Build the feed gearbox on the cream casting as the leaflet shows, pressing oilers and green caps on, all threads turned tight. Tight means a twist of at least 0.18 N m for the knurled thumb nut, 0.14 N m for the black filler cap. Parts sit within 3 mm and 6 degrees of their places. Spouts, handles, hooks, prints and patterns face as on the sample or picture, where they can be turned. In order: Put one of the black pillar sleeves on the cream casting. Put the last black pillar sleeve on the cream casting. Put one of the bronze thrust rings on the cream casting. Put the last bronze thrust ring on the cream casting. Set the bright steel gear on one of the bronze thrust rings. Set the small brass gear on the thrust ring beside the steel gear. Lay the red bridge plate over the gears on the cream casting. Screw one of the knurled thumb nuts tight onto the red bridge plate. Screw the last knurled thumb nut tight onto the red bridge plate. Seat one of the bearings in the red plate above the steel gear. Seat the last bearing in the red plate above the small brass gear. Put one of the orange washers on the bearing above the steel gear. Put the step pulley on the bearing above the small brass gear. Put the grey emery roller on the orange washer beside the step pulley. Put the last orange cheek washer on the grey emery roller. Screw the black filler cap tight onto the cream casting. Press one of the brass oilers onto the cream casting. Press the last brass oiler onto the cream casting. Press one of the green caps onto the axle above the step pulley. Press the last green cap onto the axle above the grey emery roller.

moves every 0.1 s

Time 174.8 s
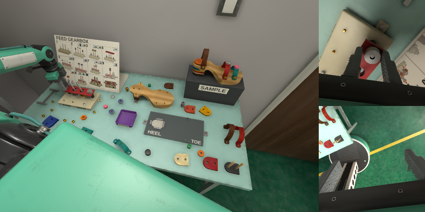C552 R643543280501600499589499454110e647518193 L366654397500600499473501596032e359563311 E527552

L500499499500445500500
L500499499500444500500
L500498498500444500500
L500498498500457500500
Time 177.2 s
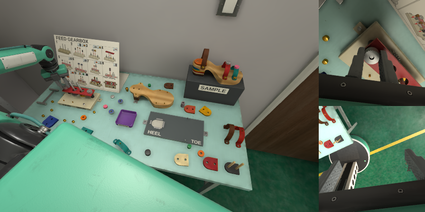C552 R643543280501600499589499454110e647518193 L366654397500600499594500533024e359563311 E527552

L500499497500555500500
L500499497500556500500
L500499497500556500500
L500499497500555500500
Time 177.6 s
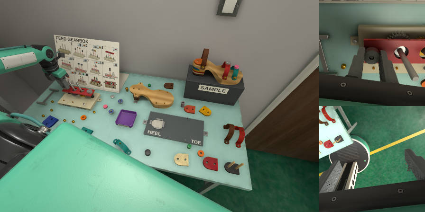C552 R643543280501600499589499454110e647518193 L366654398500600500588499453024e359563311 E527552

L499499497500555500500
L499499497500556500500
L499499497500556500500
L499499497500556500500
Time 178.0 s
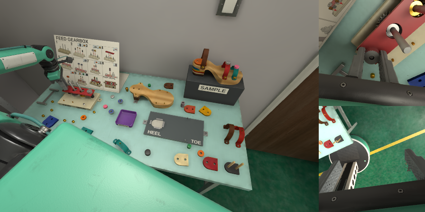C552 R643543280501600499589499454110e647518193 L366654397500600500524499403024e359563311 E527552

L499499497500556500500
L499499498500555500500
L498499498500555500500
L498499498500556500500
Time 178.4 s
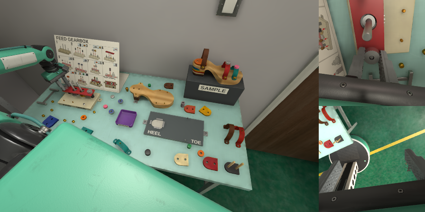C552 R643543280501600499589499454110e647518193 L366654397501600499445500417024e359563312 E527552

L498499498500556500500
L499499498500555500500
L499499499500555500500
L499499499500544500500
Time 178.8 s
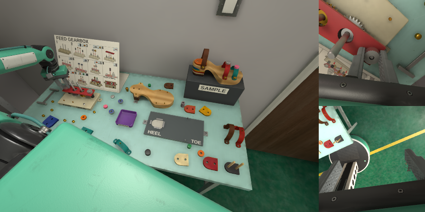C552 R643543280501600499589499454110e647518193 L366654397501600499403500475024e359563312 E527552

L499499499500521500500
hold
hold
L499499499500500500510
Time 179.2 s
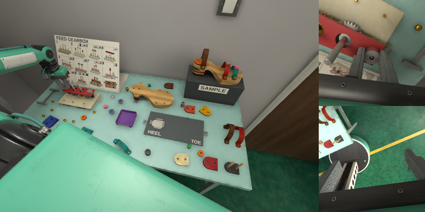C552 R643543280501600499589499454110e647518193 L366654397501600499400500493024e359563312 E527552

L499499499500500500508
hold
hold
L501498498501496500500
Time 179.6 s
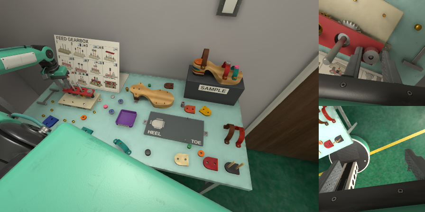C552 R643543280501600499589499454110e647518193 L366654397501600499400501493032e359563311 E527552

L501498498501477500500
L500498499500456500500
L500499499500446500500
L500499499500444500500
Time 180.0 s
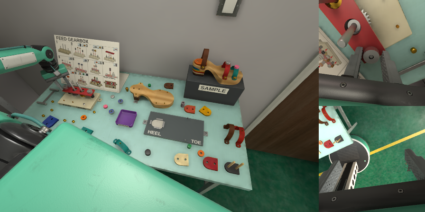C552 R643543280501600499589499454110e647518193 L366654397500600500425500434032e359563311 E527552

L500499498500444500500
L501499498500445500500
L500498499500444500500
L500498499500444500500
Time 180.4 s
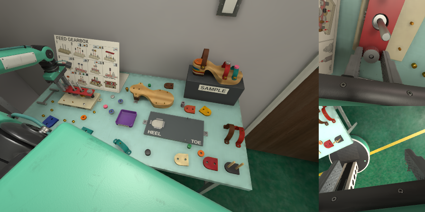C552 R643543280501600499589499454110e647518193 L366654397500600500498500400032e359563311 E527552

L500499499500445500500
L501499498500445500500
L501499498500444500500
L500498499501445500500
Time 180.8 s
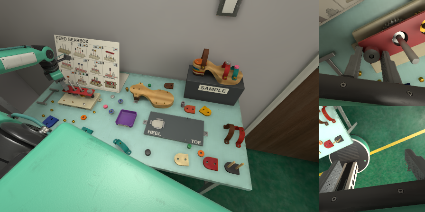C552 R643543280501600499589499454110e647518193 L366654397500600500573500431032e359563311 E527552

L500498499501445500500
L500498498500445500500
L500499498500445499500
L500499499500444499500
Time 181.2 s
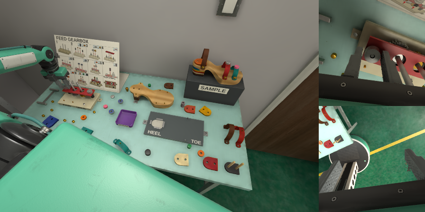C552 R643543280501600499589499454110e647518193 L366654397500600500600500507032e359562311 E527552

L500499499500444500500
L501499499500444500500
L501498499500444500500
L500498499500445500500
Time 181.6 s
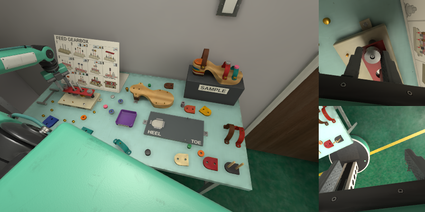C552 R643543280501600499589499454110e647518193 L366654397500600499562501579032e359563311 E527552

L500498499500445500500
L500499498501444500500
L500499498501444500500
L500498498500444500500
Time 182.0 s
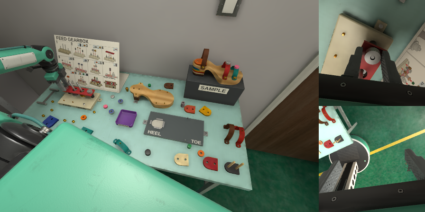C552 R643543280501600499589499454110e647518193 L366654397500600499483501599032e359562311 E527552

L501498499500445500500
L501499499500445500500
L500499499500445500500
L500499499501448500500
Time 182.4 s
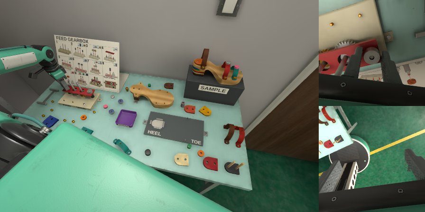C552 R643543280501600499589499454110e647518193 L366654397500600499416501555032e359563311 E527552

L500499499501467500500
L500498498500488500500
hold
L500498499500500500482
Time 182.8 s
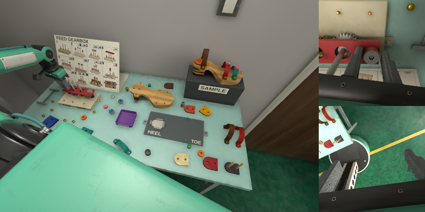C552 R643543280501600499589499454110e647518193 L366654397500600499407501537032e359563311 E527552

L500499499
hold
hold
L500499499500504500500
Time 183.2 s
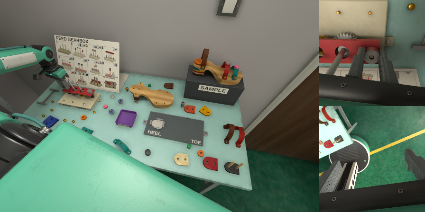C552 R643543280501600499589499454110e647518193 L366654397501600499407501538024e359563312 E527552

L500499499500523500500
L500499499500544500500
L500499498500554500500
L500499498500555500500
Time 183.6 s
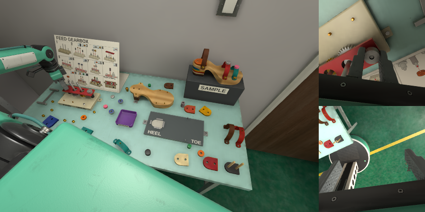C552 R643543280501600499589499454110e647518193 L366654397500600499449501586024e359563311 E527552

L500499498500556500500
L500499498500555500500
L500499498500556500500
L501499498500556500500
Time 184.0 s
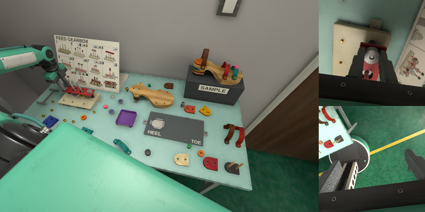C552 R643543280501600499589499454110e647518193 L366654397500600499529501596024e359563311 E527552

L501499498500556500500
L501499497500556500500
L500499497500555500500
L500499497500555500500
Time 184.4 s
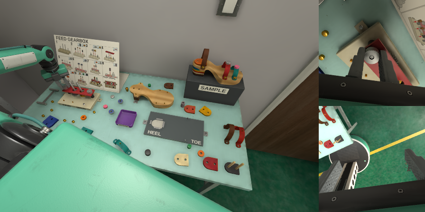C552 R643543280501600499589499454110e647518193 L366654397500600500590500543024e359563311 E527552

L500499497500555500500
L500499497500556500500
L500499497500556500500
L500499497500555500500
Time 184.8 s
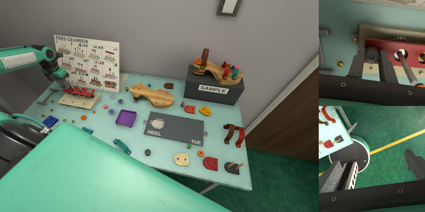C552 R643543280501600499589499454110e647518193 L366654397500600500596500472024e359563311 E527552

L499499497500555500500
L499499497500556500500
L499499497500556500500
L499499497500556500500
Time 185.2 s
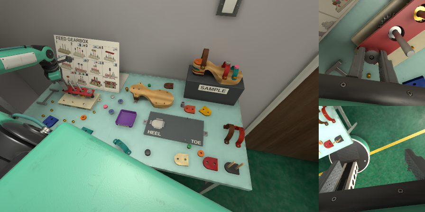C552 R643543280501600499589499454110e647518193 L366654397500600500544500410024e359563311 E527552

L499499497500556500500
L499499497500555500500
L499499498500556500500
L499499498500556500500
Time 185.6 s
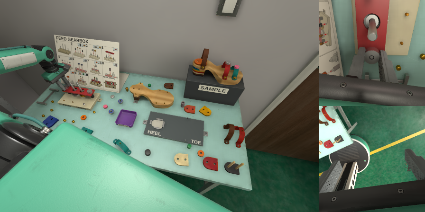C552 R643543280501600499589499454110e647518193 L366654397501600500463500407024e359563311 E527552

L499499498500555500500
L499499498500555500500
L499499498500556501500
L499499498500552501500
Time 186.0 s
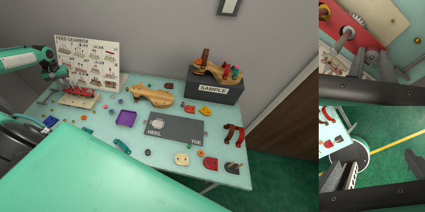C552 R643543280501600499589499454110e647518193 L366654397501600499403501474024e359563311 E527552

L499499498500532500500
L499499498500512500500
hold
hold
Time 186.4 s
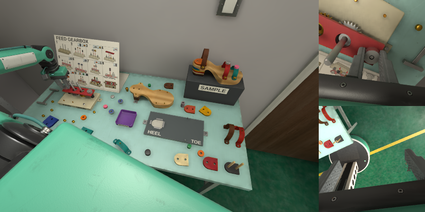C552 R643543280501600499589499454110e647518193 L366654397501600499400501494024e359563311 E527552

L499499499500499500510
L499499499500499500508
hold
hold
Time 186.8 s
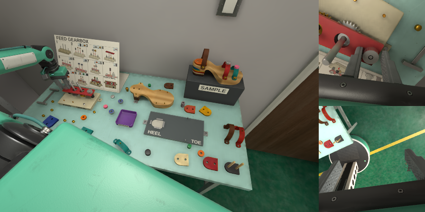C552 R643543280501600499589499454110e647518193 L366654397501600499400501493032e359563312 E527552

L501498499500496501500
L501498498500477501500
L501499498501456500500
L500499498501446500500
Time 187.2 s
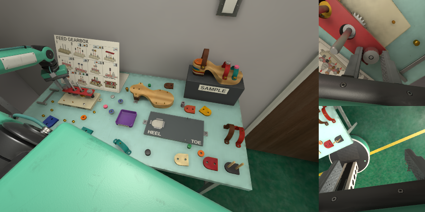C552 R643543280501600499589499454110e647518193 L366654397500600500413500451032e359563311 E527552

L500499499500445500500
L500498499500444499500
L500498499500445499500
L500498499500445500500
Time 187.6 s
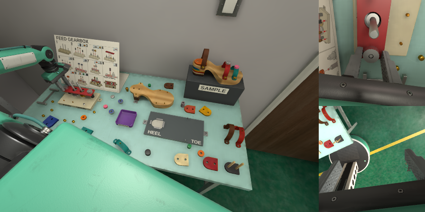C552 R643543280501600499589499454110e647518193 L366654397501600499477500403032e359563311 E527552

L501499499500444500500
L501499499500444500500
L500499498500444500500
L500499498500445500500
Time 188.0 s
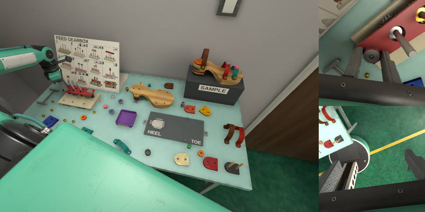C552 R643543280501600499589499454110e647518193 L366654397501600500548499412032e359563311 E527552

L500498498500445500500
L500498499500444500500
L500498499500444500500
L501499499500445500500
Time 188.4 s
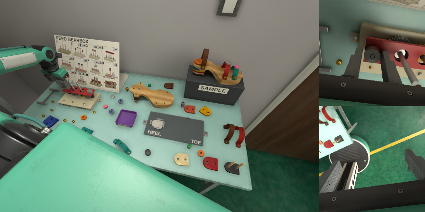C552 R643543280501600499589499454110e647518193 L366654397500600500597500477032e359563311 E527552

L500499499500445500500
L500499498500444500500
L500498498500445500500
L500498498500445500500
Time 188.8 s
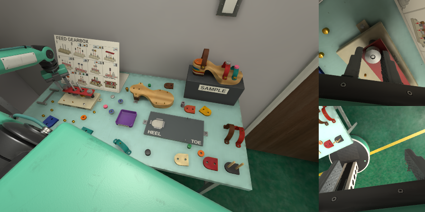C552 R643543280501600499589499454110e647518193 L366654397500600499577501564032e359563311 E527552

L500499499501444500500
L501499499501444500500
L501499499500444500500
L500498499500445500500
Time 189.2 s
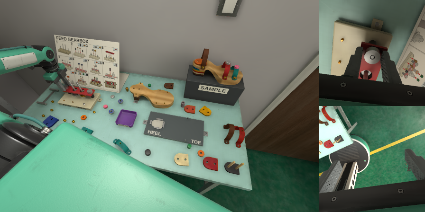C552 R643543280501600499589499454110e647518193 L366654397500600499504501600032e359563312 E527552

L500499498500445500500
L500498498501445500500
L500499498501444500500
L500498499500444500500
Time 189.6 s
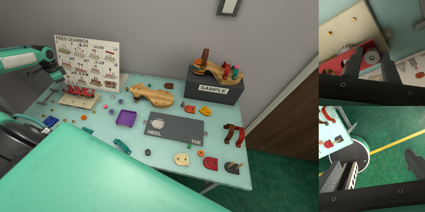C552 R643543280501600499589499454110e647518193 L366654397500600499429500570032e359563311 E527552

L501499499500448500500
L501499499500468500500
L500499498500489500500
L500498499
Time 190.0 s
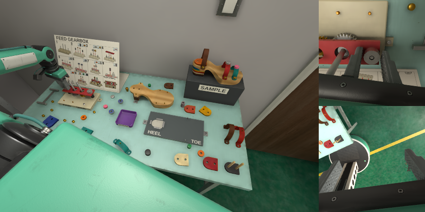C552 R643543280501600499589499454110e647518193 L366654397500600499407501537032e359563311 E527552

L500498499501500500482
hold
hold
hold
